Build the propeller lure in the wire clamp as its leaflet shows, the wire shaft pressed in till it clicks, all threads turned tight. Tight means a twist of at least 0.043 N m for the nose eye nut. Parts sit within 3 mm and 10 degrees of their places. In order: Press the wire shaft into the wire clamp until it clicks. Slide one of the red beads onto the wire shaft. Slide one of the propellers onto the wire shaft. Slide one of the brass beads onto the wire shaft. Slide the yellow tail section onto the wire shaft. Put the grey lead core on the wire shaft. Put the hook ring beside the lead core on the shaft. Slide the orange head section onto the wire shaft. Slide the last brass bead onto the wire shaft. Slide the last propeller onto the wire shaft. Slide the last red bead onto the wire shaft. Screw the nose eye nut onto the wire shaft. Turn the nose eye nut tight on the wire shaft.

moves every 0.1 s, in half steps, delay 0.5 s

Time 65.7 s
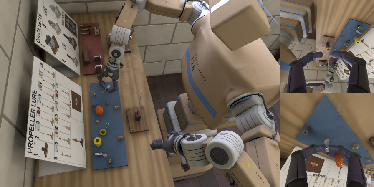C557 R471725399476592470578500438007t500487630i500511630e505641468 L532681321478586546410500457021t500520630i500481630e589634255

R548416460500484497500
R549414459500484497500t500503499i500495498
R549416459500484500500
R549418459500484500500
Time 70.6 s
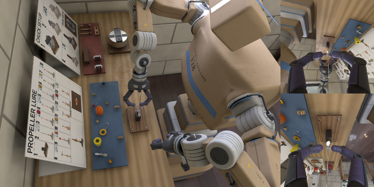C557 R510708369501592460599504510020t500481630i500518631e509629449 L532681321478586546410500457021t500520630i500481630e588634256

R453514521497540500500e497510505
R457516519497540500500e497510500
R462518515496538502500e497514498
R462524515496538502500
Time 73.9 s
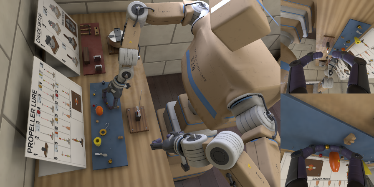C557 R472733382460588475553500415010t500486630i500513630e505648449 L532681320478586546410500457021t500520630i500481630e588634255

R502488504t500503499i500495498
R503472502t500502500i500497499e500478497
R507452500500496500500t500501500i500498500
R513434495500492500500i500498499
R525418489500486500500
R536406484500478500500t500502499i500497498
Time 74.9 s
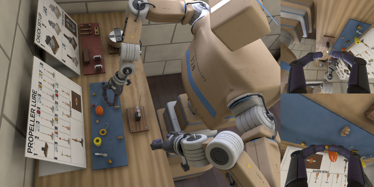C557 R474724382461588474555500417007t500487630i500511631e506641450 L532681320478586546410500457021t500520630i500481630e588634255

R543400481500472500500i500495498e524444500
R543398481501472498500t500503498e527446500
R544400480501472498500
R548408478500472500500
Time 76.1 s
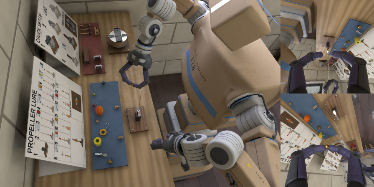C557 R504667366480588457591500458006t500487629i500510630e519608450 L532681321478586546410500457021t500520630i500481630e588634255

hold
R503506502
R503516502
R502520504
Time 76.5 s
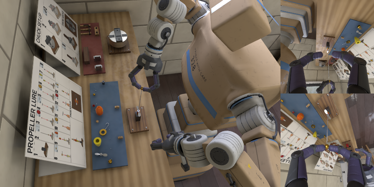C557 R511666362482588457592500461007t500487630i500511631e521606446 L532681320478586546410500457021t500520630i500481630e588634256

R502526504
R500546503
R500568503
R503582502e476542493
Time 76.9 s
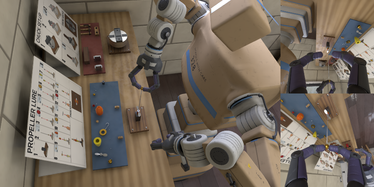C557 R512667362482588457592500461007t500487630i500511631e521607446 L532681320478586546410500457021t500520630i500481630e588634256

R503590502e477548491
R502590504e475556490
R502590504e477556491
R502582504i500495497
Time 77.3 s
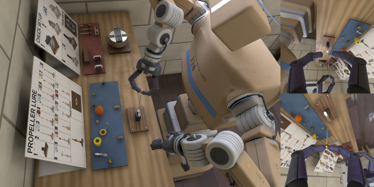C557 R511674362482588457592500461007t500487630i500511631e518611446 L532681321478586546410500457021t500520630i500481630e588634256

R503568502t500503499
R503548502i500494497
R502526504t500502499i500496498 L500500503t500505500i500494500
R502508504t500501500i500499500 L484508506498502499500t500509501i500491500
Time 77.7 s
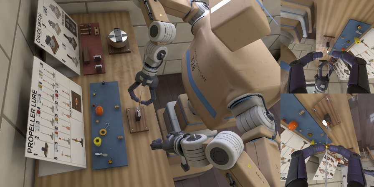C557 R511693362482589457592500461007t500487630i500511631e513621444 L532681320478586546410500457021t500520630i500481630e588634256

Rt500499500i500501500 L464518509498504499500
Rt500497500i500503500 L442530513499506502500t500505500i500495500
R502496504t500494500i500505500 L425540516499508502500
R509484519t500494500i500508500 L417544517497508500500t500500499
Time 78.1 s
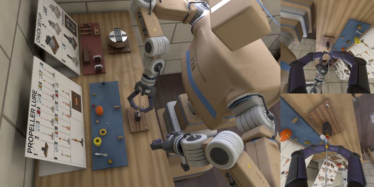C557 R512709362482589457592500461006t500487630i500510630e510631442 L532681320478586546410500457021t500520630i500481630e588634256

R513470536t500497500i500506500 L414546518497508500500
R515460555499496502500i500503500 L416546519499510502500
R513454565497490500500t500501500 L417544517498508503500e432506547
R508448579498484499500 L415546516498508503500
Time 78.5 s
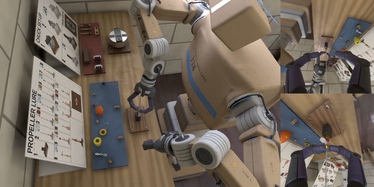C557 R512710363482588457592500461009t500486630i500512631e510632442 L525686322480587546408500460038t500528631i500473631e581635258

R502444594498478499500 L414546518498508503500
R502442602497474500500e517482632 L414546518499508502500
R502442602497474500500e530486631 L415546516497508500500
R502440602500474500500 L415546516496508502500
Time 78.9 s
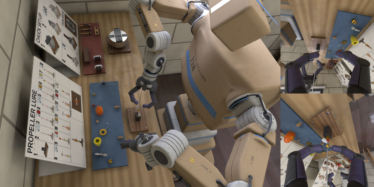C557 R513705369482588456592500462021t500481630i500518631e509628448 L507696325485587547406502467039t500528630i500472631e565637266

R501444599500476500500 L420546517498508503500
R502454577498480499500 L438532512e452532616
R502464556498484499500 L455520508498504503500e469532588
R503480527 L479506502e486524551
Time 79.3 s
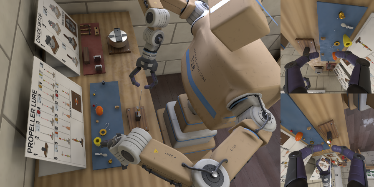C557 R514694388488587452597500475020t500481630i500518631e510623472 L488707328488587547404501473039t500528630i500472631e549639279

L494498501
L501498498500500503500
hold
hold
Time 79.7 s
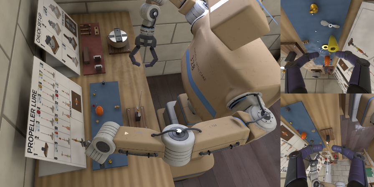C557 R514683408496586449600500492020t500481630i500518631e519623498 L471716331492588547402502479039t500528630i500472631e535644304

hold
hold
L508496499
R502496497 L510496497
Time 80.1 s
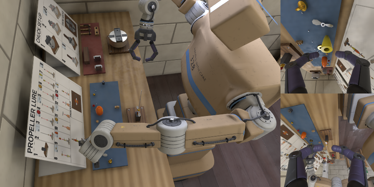C557 R514681411498586449600500495020t500481630i500518631e522624501 L468718331491588546402501481039t500528630i500472631e534646310

L510496497
hold
R503498500
hold
L504502501
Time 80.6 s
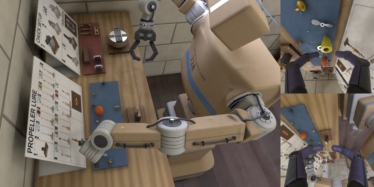C557 R514681411498586449600500495020t500481630i500518631e522623501 L468718331491588546402500481039t500528630i500472631e534646310

L506512502
L508520503500498500500
L507520500
L506520499
L506516499
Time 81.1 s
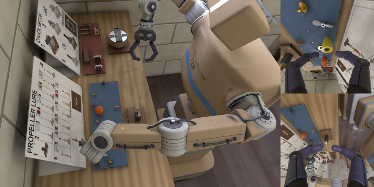C557 R514681411498586449600500495020t500481630i500518631e521623501 L468717331491588546402500481039t500528630i500472631e534646309

L506512502
L506506499
L506500499
hold
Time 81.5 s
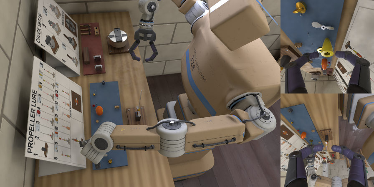C557 R514681411498586449600500495020t500481630i500518631e521623501 L468721331491588546402500480039t500528630i500472631e534648309

Lt500494500i500505500
hold
Li500505500
Lt500498500i500505500
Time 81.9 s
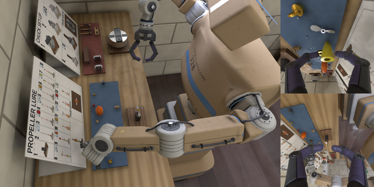C557 R514681411498586449600500495020t500481630i500518631e521623501 L468725331491588546402500480039t500528630i500472631e534650309

Li500505500
Lt500498500i500505500
Lt500500499i500503498
Lt500497497i500507496
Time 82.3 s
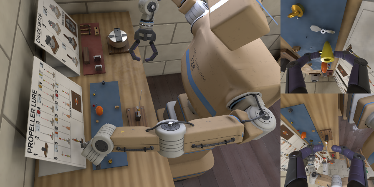C557 R514681411498586449600500495020t500481630i500518631e521623501 L468725331491588546402500480030t500523630i500476631e534650309

Lt500494496i500511494
hold
L507494500t500492497i500511496
L507486500
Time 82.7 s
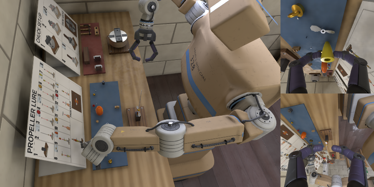C557 R514681411498586449600500495020t500481630i500518631e521623501 L468725331491588546402500480026t500522630i500480631e534650309

L507472500
L509456504499498502500
L519444511500494500500
L538434522501486498500
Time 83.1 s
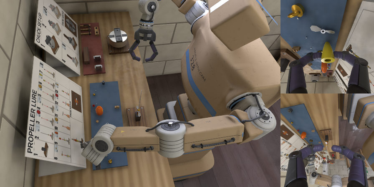C557 R514681411498586449600500495020t500481630i500518631e521623501 L468725331491588546402500480024t500522629i500481629e534650309

L551424531501480498500
L555416534500478500500
L557414538500478500500
L555416539501478498500
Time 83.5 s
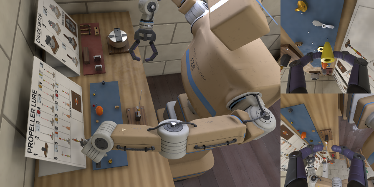C557 R514681411498586449600500495020t500481630i500518631e521623501 L469718332489588546402500478023t500521629i500481630e534646307

L553416540501478498500e522456483
L554416541502476497500e522444493
L554420541501476496500e520442502
L555418539500476497500e522436511
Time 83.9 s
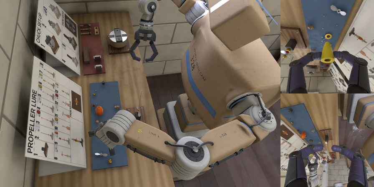C557 R514681411498586449600500495020t500481630i500518631e521623501 L478701338482588543407499464023t500521629i500481630e542638291

L555416539501478498500e527428517
L554418541501478498500e528430522
L554422541502478497500e528432530
L556432542501480498500e525440530
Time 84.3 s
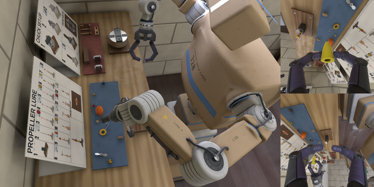C557 R514681411498586449600500495020t500481630i500518631e521623501 L487686346475588540413499450023t500521629i500481630e548629285

L554450538500486497500e524450529
L547474534500492497500e519464521
L536490525e511482513
L522498513e502494504
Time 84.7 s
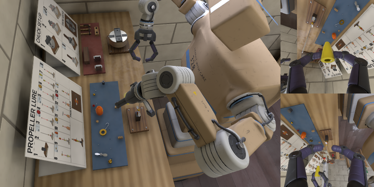C557 R514681411498586449600500495020t500481630i500518631e521624501 L500666355468588535425499434023t500521629i500481630e554614287

hold
hold
hold
hold
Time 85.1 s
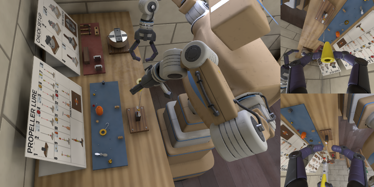C557 R514681411498586449600500495020t500481630i500518631e521623501 L510658363465588532432499427023t500521629i500481630e559603293

hold
L500498500
hold
hold
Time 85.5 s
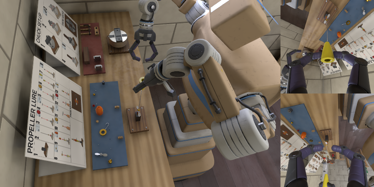C557 R514681411498586449600500495020t500481630i500518631e521623501 L511658364466588532432500427023t500521629i500481630e560602294

hold
L501506498
L501516498
L503520500
L503522500
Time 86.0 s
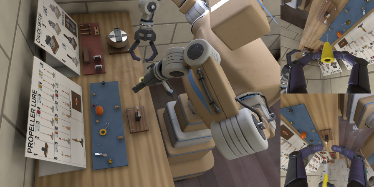C557 R514681411498586449600500495020t500481630i500518631e521623501 L511658364466588532432500427023t500521629i500481630e560602294

L503540500
L501558498
L502574497
L504586498
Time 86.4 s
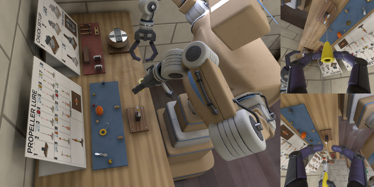C557 R514681411498586449600500495020t500481630i500518631e521623501 L511661364466589532431500427023t500521629i500481630e559603294

L503588500
L503588500e472546498
L504580498
L504568498
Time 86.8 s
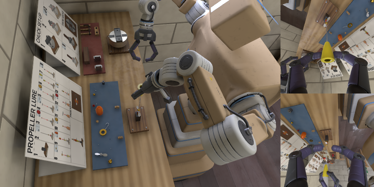C557 R514681411498586449600500495020t500481630i500518631e521623501 L511671364466589532432500427023t500521629i500481630e556607292

L503546500
L503526500t500495498i500509497
L504510498t500498499i500503499
Lt500501500i500499500
